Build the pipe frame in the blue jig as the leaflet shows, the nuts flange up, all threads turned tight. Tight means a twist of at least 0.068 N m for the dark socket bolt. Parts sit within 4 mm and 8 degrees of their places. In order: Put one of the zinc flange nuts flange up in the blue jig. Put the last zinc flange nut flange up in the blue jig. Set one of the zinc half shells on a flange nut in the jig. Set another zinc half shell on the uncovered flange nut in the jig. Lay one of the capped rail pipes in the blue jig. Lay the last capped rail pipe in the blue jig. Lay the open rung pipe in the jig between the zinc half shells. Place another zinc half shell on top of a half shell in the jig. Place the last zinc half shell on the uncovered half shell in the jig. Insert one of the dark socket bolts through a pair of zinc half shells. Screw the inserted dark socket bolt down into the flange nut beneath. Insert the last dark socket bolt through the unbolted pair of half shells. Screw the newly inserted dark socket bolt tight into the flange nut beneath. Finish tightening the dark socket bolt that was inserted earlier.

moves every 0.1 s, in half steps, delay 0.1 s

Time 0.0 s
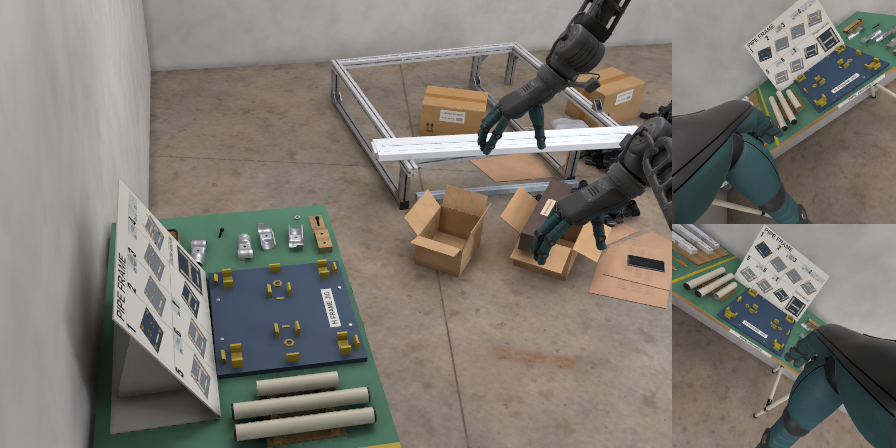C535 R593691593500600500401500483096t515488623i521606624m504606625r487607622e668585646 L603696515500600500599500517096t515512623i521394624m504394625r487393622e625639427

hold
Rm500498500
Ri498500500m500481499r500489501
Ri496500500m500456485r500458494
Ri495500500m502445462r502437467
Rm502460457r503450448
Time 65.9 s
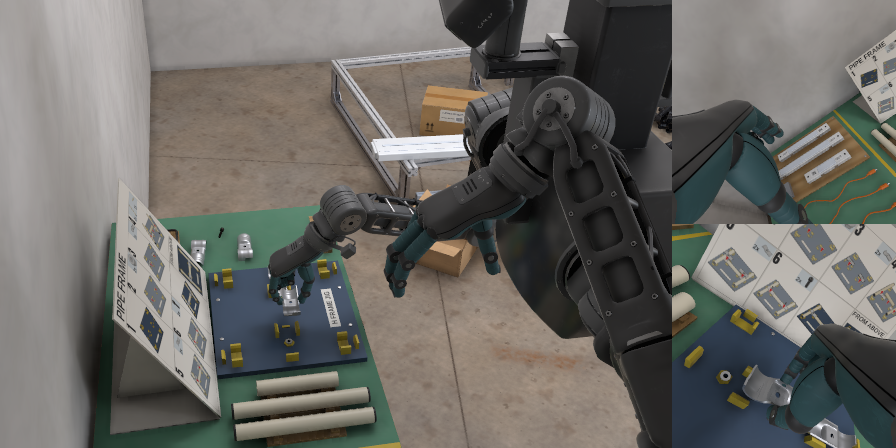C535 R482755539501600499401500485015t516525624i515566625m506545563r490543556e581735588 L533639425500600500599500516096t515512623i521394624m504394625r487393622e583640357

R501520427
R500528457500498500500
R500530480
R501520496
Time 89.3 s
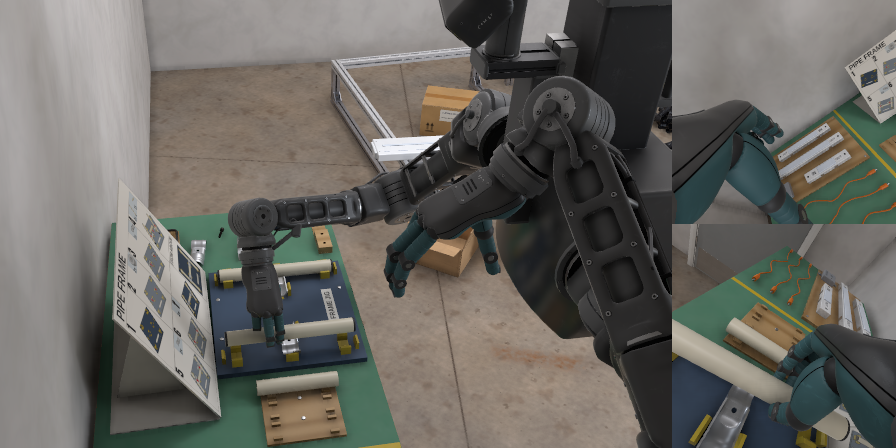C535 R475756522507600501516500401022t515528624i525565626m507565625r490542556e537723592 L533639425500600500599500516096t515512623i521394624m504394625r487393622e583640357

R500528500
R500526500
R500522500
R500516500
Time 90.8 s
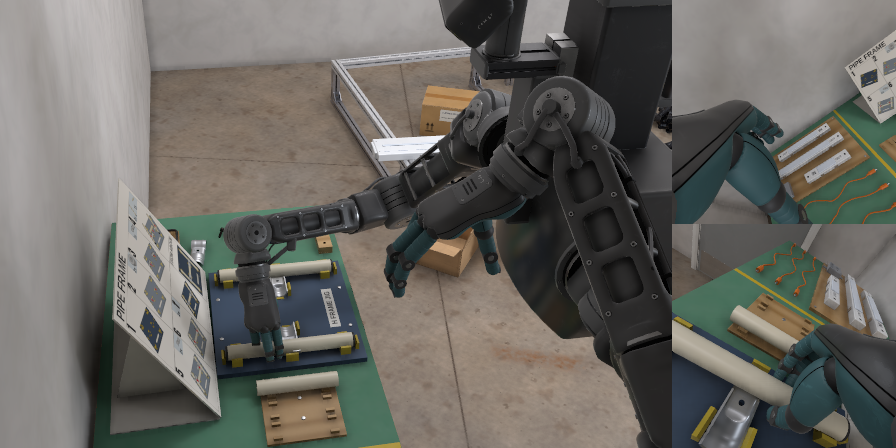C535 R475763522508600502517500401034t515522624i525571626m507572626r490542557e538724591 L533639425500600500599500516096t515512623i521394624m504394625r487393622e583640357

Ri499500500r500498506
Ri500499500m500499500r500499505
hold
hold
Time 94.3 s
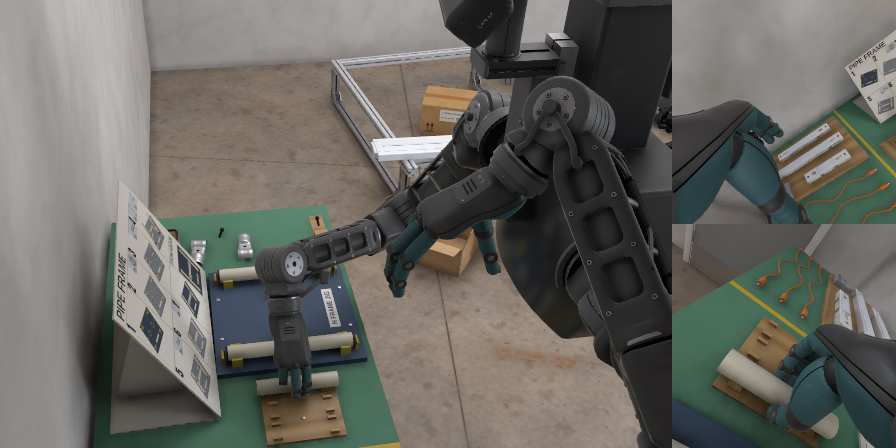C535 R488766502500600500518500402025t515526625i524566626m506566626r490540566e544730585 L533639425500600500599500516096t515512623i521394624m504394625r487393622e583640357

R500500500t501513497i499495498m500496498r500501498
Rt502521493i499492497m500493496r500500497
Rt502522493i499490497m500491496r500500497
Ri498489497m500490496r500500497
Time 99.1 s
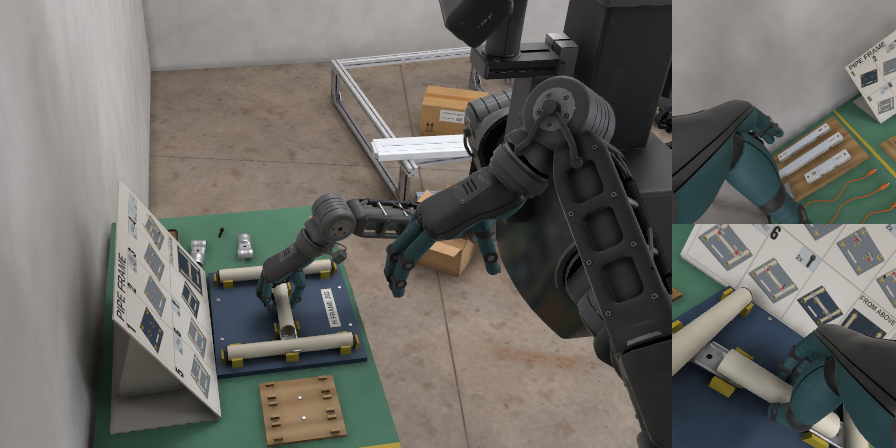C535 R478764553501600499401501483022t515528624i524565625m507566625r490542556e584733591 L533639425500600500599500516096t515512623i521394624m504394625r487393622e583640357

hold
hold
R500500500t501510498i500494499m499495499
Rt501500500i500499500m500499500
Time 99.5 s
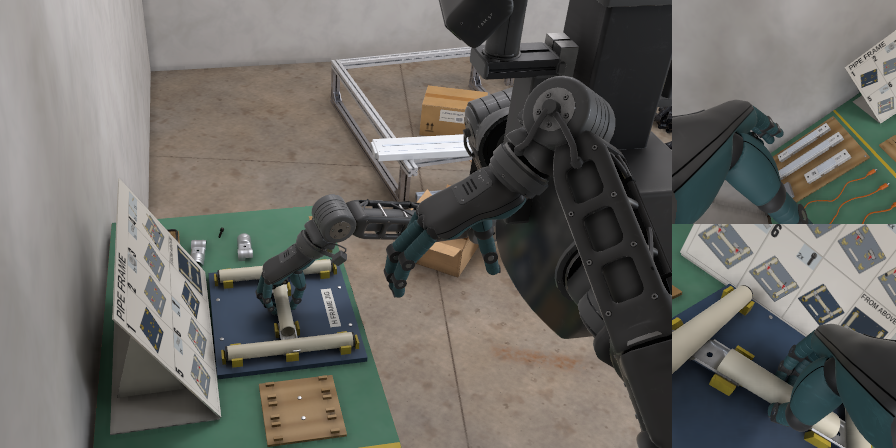C535 R478764553501600499401500483023t515528624i524566626m506566625r490542556e584733591 L533639425500600500599500516096t515512623i521394624m504394625r487393622e583640357

Rt500498500i500502500m500502500
Rt500496500i499504500m500504500
Rt500496500i500505500m500505500
Rm500503500
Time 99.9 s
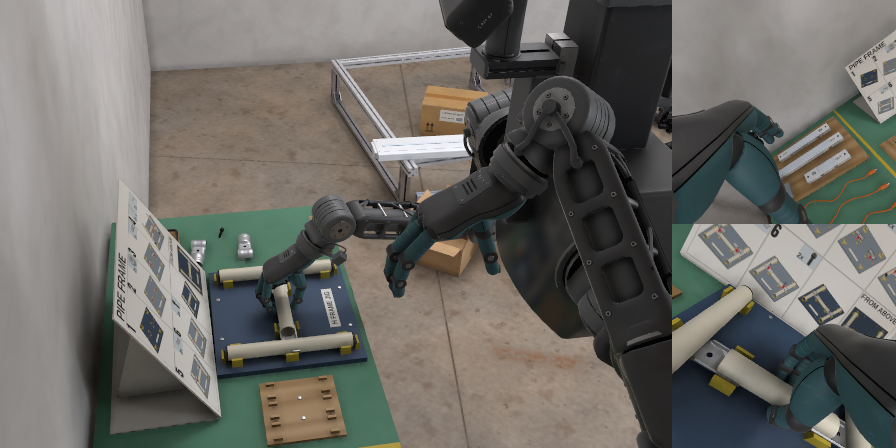C535 R478764553501600499401500483031t516524624i524570626m507570625r490542556e584733591 L533639425500600500599500516096t515512623i521394624m504394625r487393622e583640357

Rt500498500r500498505
Rm500501500r500497506
Rr500499507
Rr500500505
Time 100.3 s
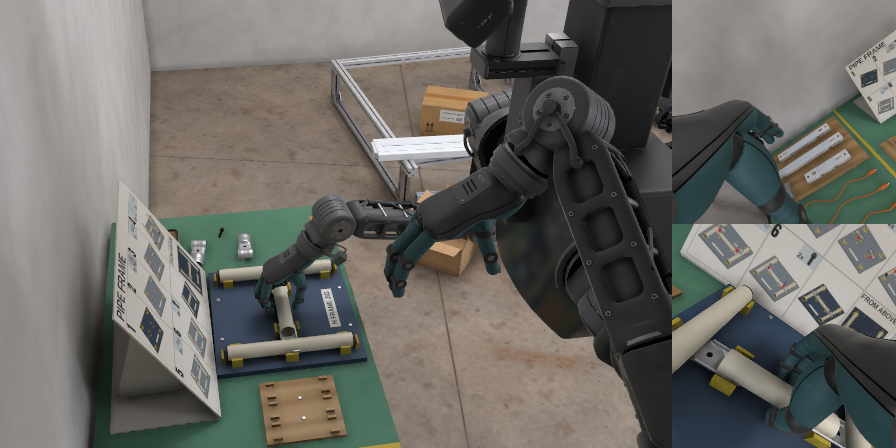C535 R478764553501600499401500483034t516522624i524571626m507572625r490540562e584733591 L533639425500600500599500516096t515512623i521394624m504394625r487393622e583640357

Rr500500504
hold
hold
R500490500
R500478500
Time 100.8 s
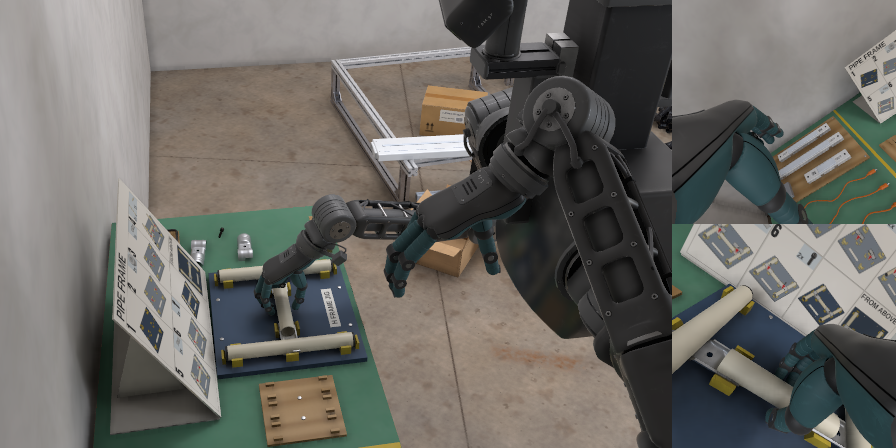C535 R478764553501600499401501483035t515522624i524571626m507572625r490540566e584733591 L533639425500600500599500516096t515512623i521394624m504394625r487393622e583640357

R498464500
R498458500
R500462500
R500472500
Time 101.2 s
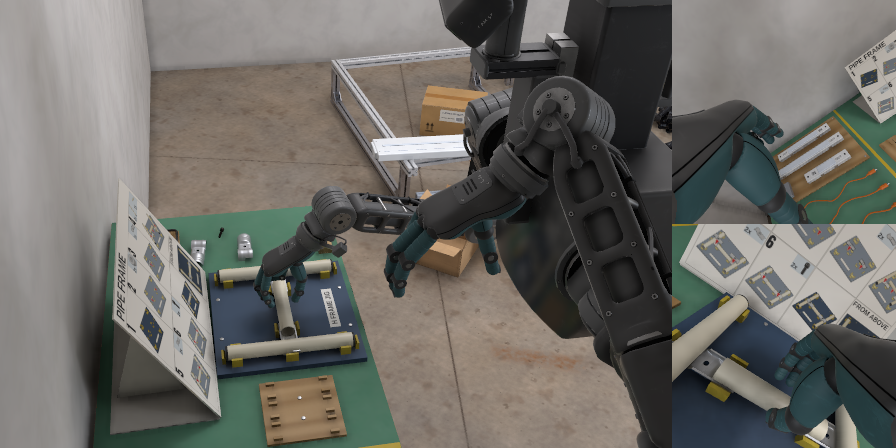C535 R478757553501600499401500483035t515522624i524571626m507572625r490540566e582733592 L533639425500600500599500516096t515512623i521394624m504394625r487393622e583640357

R500486500
hold
hold
hold
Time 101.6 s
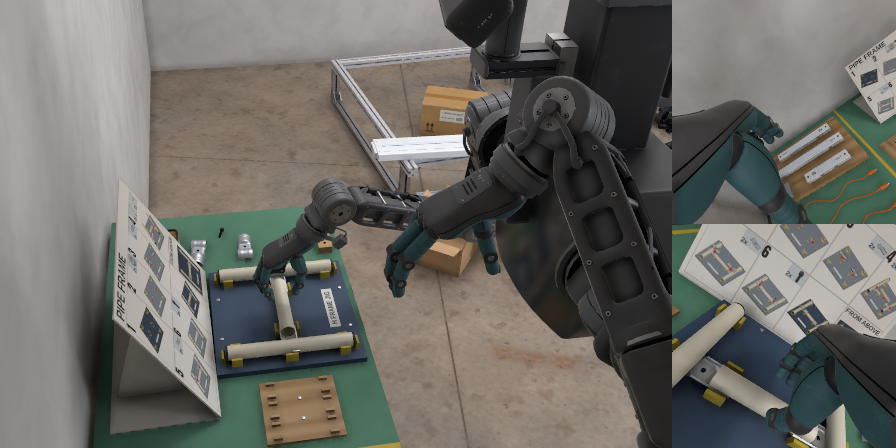C535 R478755553501600499401500483035t515522624i524572626m507572625r490540566e581733593 L533639425500600500599500516096t515512623i521394624m504394625r487393622e583640357

Rt499499500i499502500m500499500
Rt499492502i498510502m499492496
Rt499480501i496522501m498476477
Rt501475500i495525499m499475462
Rt501475497i495523496m502484462
Rt500483497i495513497m502495477
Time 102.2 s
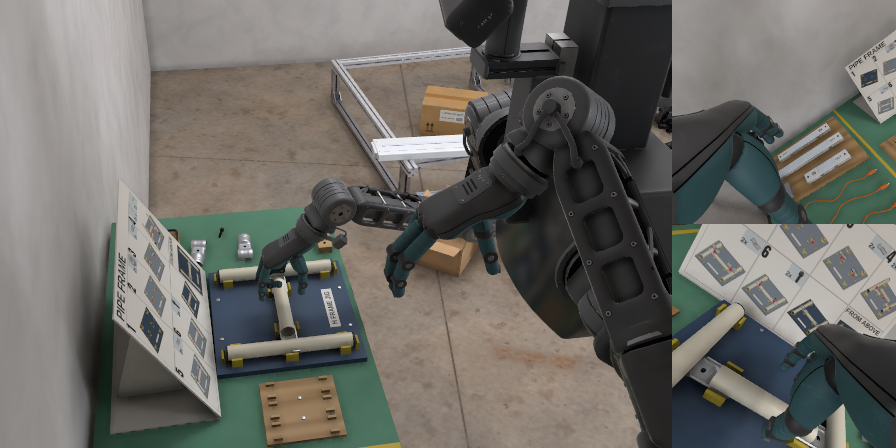C535 R478755553501600499401500483056t515500626i519596626m506546594r490540566e581733593 L533639425500600500599500516096t515512623i521394624m504394625r487393622e583640357

Rm500498490
Rt500497499m500499494
Rm500500495
R497496507t500515501i499489501
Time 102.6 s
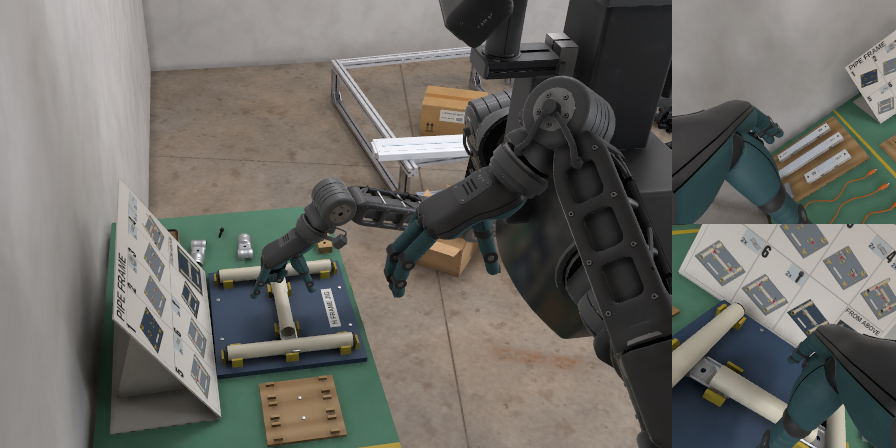C535 R478755553501600499401500483071t515488623i515604624m506543576r490540566e581733593 L533639425500600500599500516096t515512623i521394624m504394625r487393622e583640357

R493490516t500517499i500488501
R482488538t500515496i500488499
R471490564500502500500t500511490i500489490
R461496586t501511485i501487483
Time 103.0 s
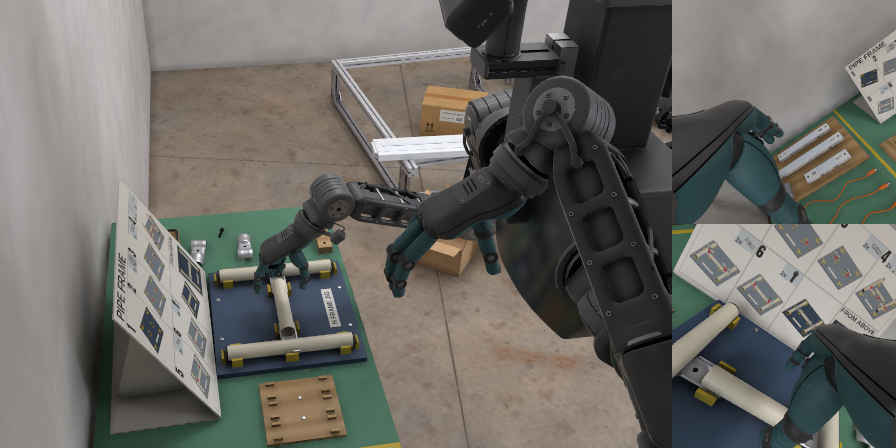C535 R475753560501600498401500483043t515508619i515587623m506544574r490540566e579732595 L533639425500600500599500516096t515512623i521394624m504394625r487393622e583640357

R456498597t501511487i501489485
R455500601502502500500t500506492i500497492
R455498601t500501498i500500499
R455500601502502502500t500503499i501496499m500500499
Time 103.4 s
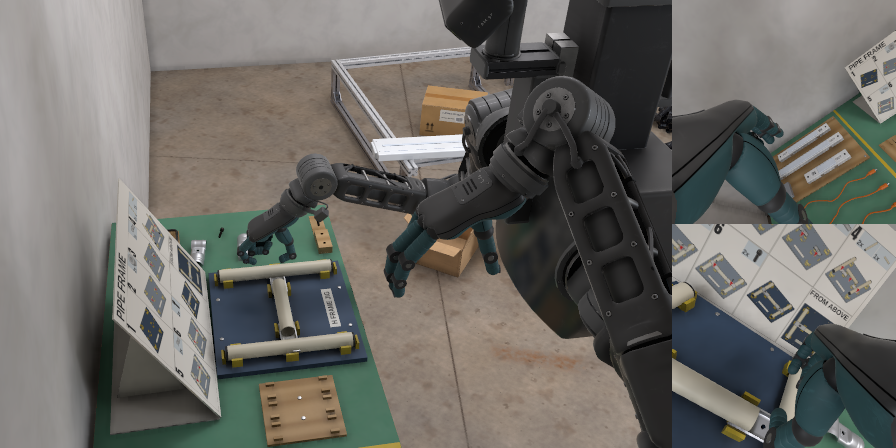C535 R467753577501600499401501484028t516518607i516578608m506544574r490540566e575728602 L533639425500600500599500516096t515512623i521394624m504394625r487393622e583640357

R455500601t500501500i500498500m499500500e471484521
R455500601500502500500m500500501
R456502597500504500500m500500501
R461512586
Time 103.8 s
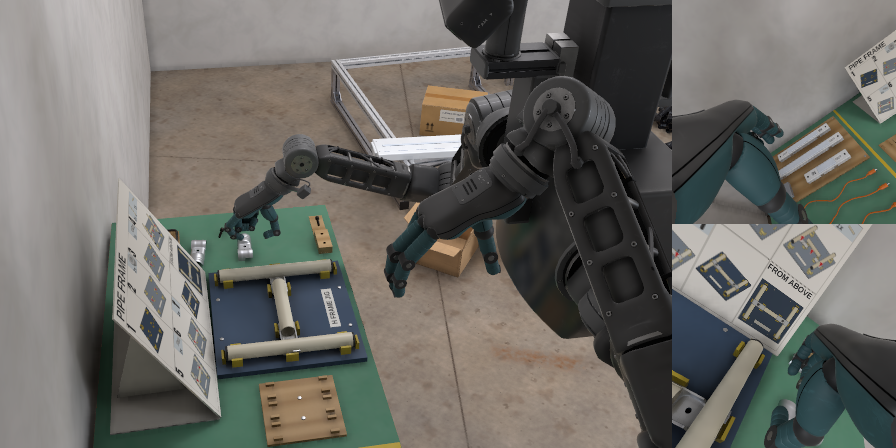C535 R457753600501600499401500486026t516519607i516576608m506544575r490540566e568724607 L533639425500600500599500516096t515512623i521394624m504394625r487393622e583640357

R472528568502502502500
R481546544
R492560522
R495560507
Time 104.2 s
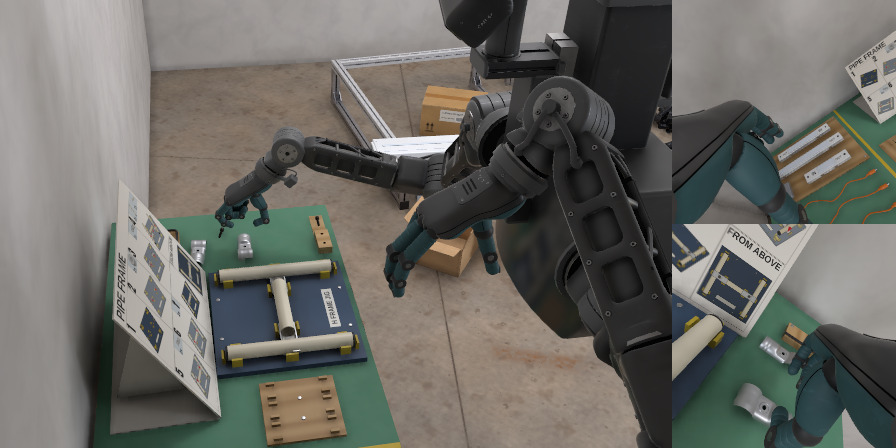C535 R453759610500600499401500487026t516519607i516576608m506544575r490540566e565723608 L533639425500600500599500516096t515512623i521394624m504394625r487393622e583640357

R500550502
R500532500
hold
hold
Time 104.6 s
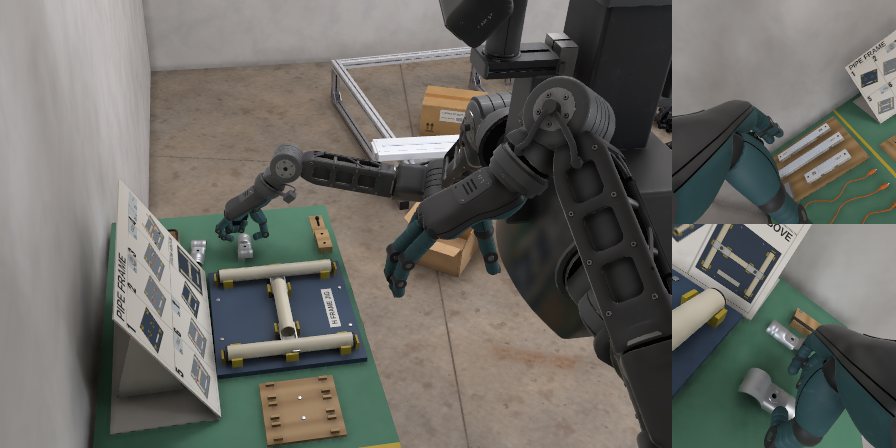C535 R453768611500600500401500487026t516519607i516576608m506544575r490540566e565724606 L533639425500600500599500516096t515512623i521394624m504394625r487393622e583640357

hold
R500502500
R500506500
R500510500
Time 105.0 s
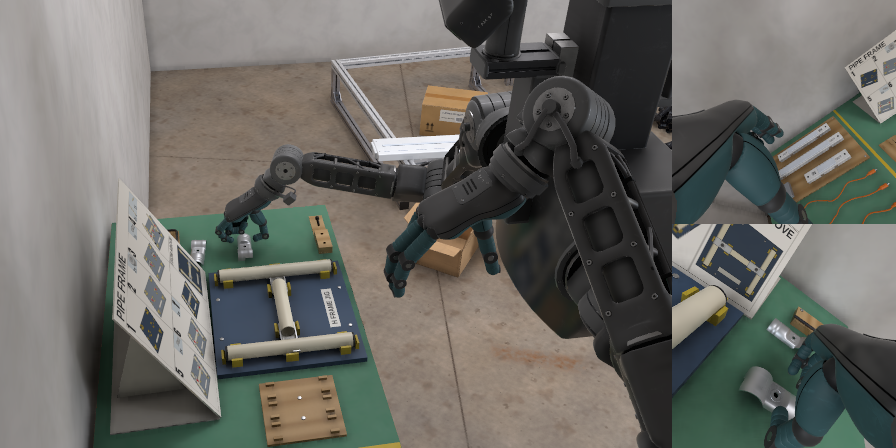C535 R453768611500600500401500487026t516519607i516576608m506544575r490540566e565724606 L533639425500600500599500516096t515512623i521394624m504394625r487393622e583640357

R500512498502498500500
R502512498
R500512500
R500512500
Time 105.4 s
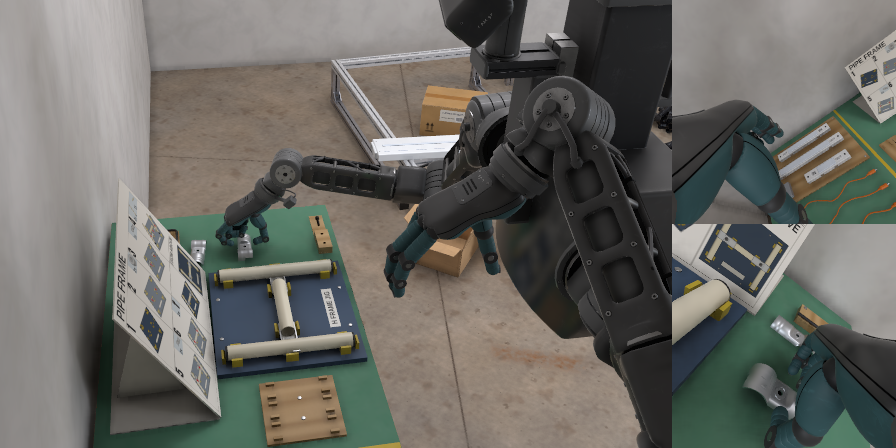C535 R453771610500600500401500486026t516519607i516576608m506544575r490540566e565725606 L533639425500600500599500516096t515512623i521394624m504394625r487393622e583640357

R500510500
R500510500
R500510500
R500508500
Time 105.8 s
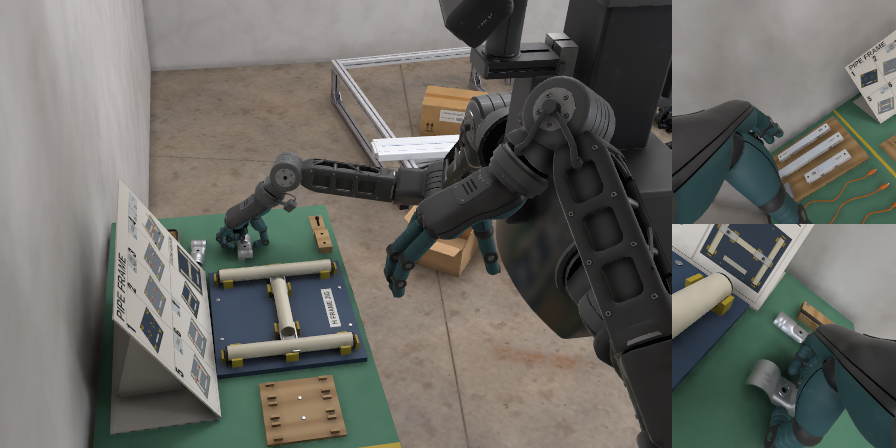C535 R453773610500600500401500486026t516519607i516576608m506544575r490540566e565725605 L533639425500600500599500516096t515512623i521394624m504394625r487393622e583640357

R500506500
R500506500
R502508500
R502500500
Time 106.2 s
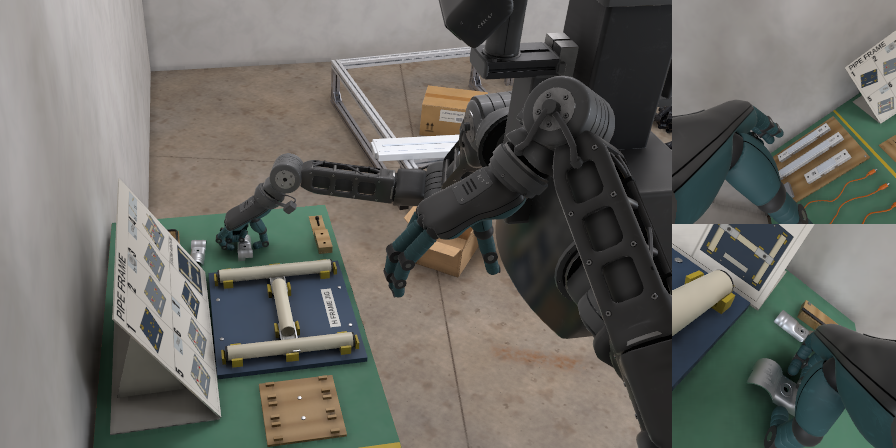C535 R452773610500600500401500486026t516518607i516575607m506544575r490540566e565725605 L533639425500600500599500516096t515512623i521394624m504394625r487393622e583640357

hold
hold
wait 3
Rt501505500i501495500
hold
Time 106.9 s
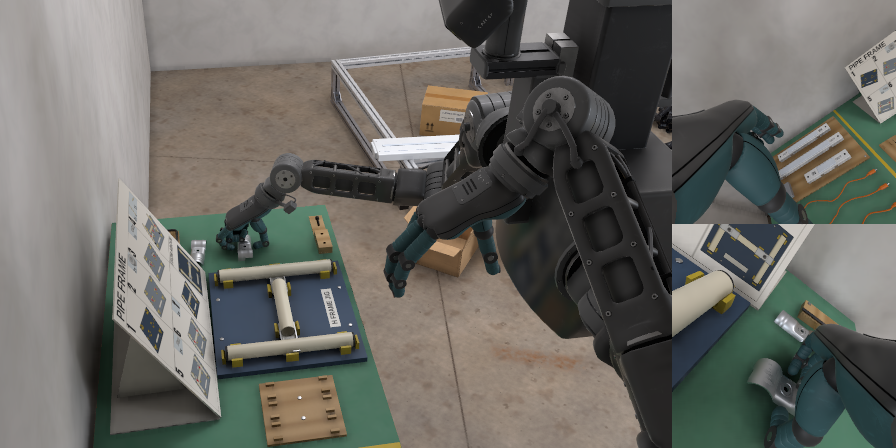C535 R453773610500600500401500486025t516519607i516575608m506544575r490540566e565725605 L533639425500600500599500516096t515512623i521394624m504394625r487393622e583640357

Ri501495500
Ri500495500
Ri500495500
Rt499496500i500495500
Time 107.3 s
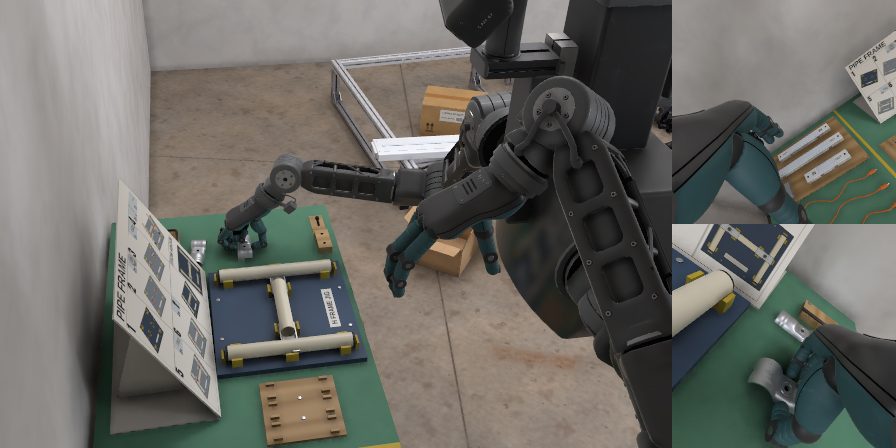C535 R453773610500600500401500486017t517524607i517568608m506544575r490540566e565725605 L533639425500600500599500516096t515512623i521394624m504394625r487393622e583640357

Ri500495500
Rt500501499i500499499m500500499
Rt501506499i501498499m500500498r500501498
Rt501507498i501497498m500500497r500500497
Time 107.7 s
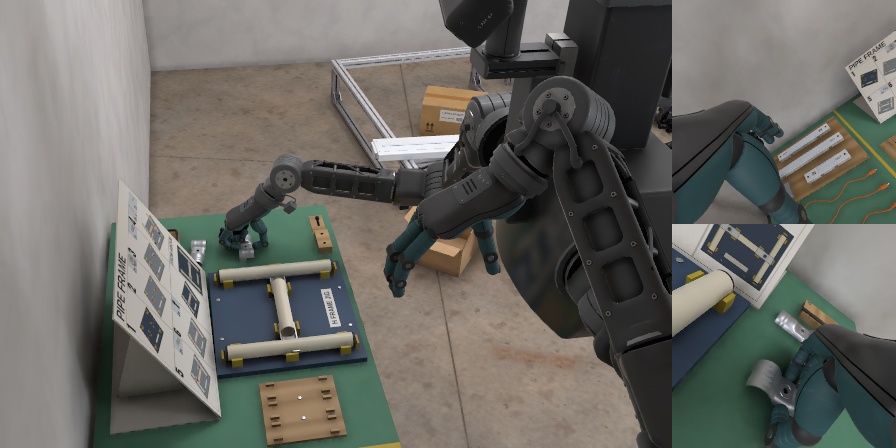C535 R453773610500600500401500486017t517523606i518566607m506544574r490540565e565725605 L533639425500600500599500516096t515512623i521394624m504394625r487393622e583640357

Rt500505499m500500497r500500497
Rt500504499i500495498m500500497r500500497
Rm500500497r500500497
Rm500500497r500500497
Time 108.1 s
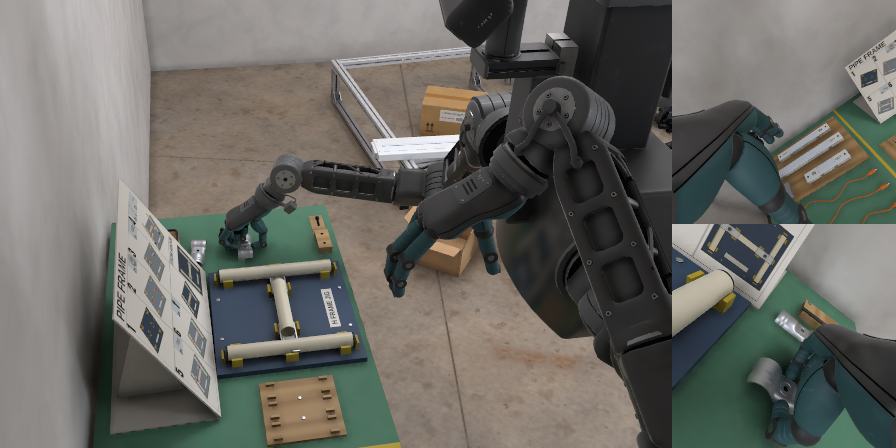C535 R453773610500600500401500486015t517525606i517566608m506544570r490540561e565725605 L533639425500600500599500516096t515512623i521394624m504394625r487393622e583640357

Rm500500497r500501497
hold
Rm500500497r500501497
R500498500
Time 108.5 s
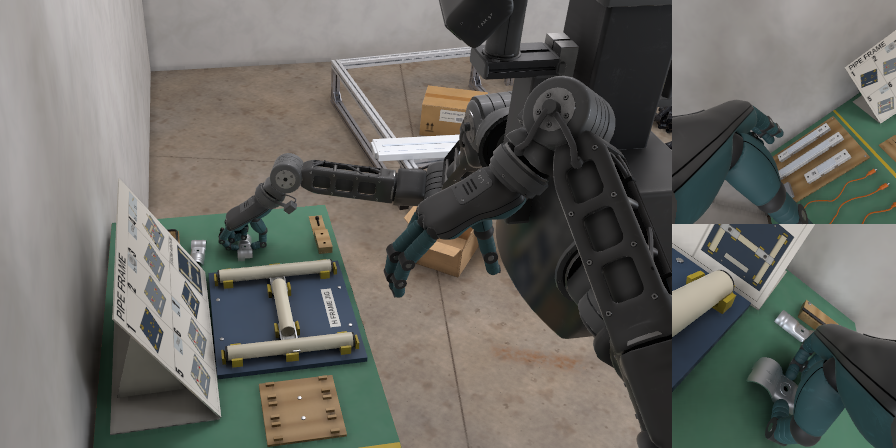C535 R453773610500600500401500486015t517525607i517567608m506544566r490541558e565725605 L533639425500600500599500516096t515512623i521394624m504394625r487393622e583640357

R500484500t499503499m500500497r500501498
R500466498
R504442489
R511430472m500501499r500501500
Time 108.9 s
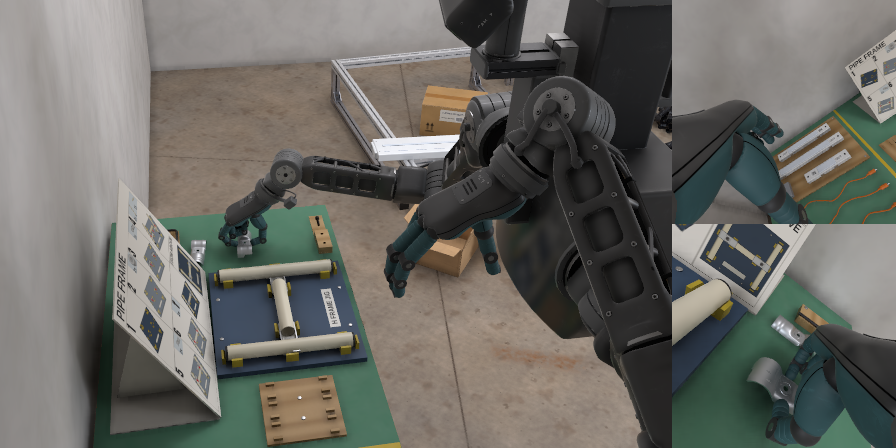C535 R453767610500600501401500486015t517525607i517567608m506544564r490542556e566724606 L533639425500600500599500516096t515512623i521394624m504394625r487393622e583640357

R522444441
R531470413500498500500
R538492394
R540498391500496500500
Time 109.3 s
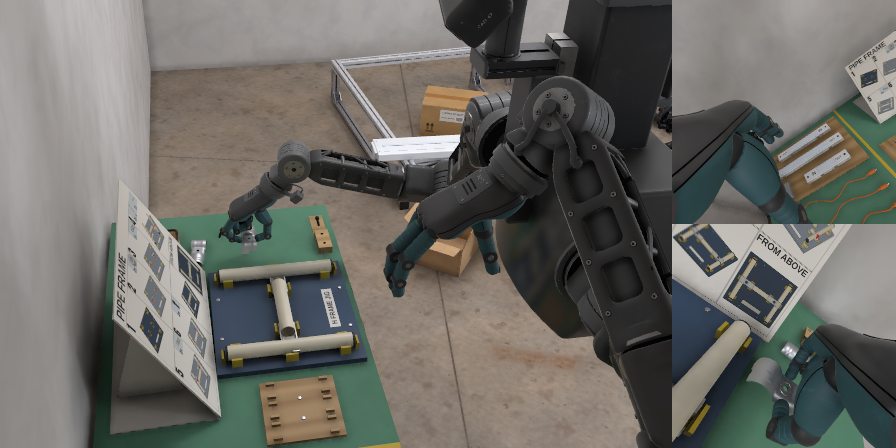C535 R459759594500600501401500485015t517525607i517567608m506545563r490543556e571726604 L533639425500600500599500516096t515512623i521394624m504394625r487393622e583640357

R540500391
R540500391502496500500
R540500391
R540500391
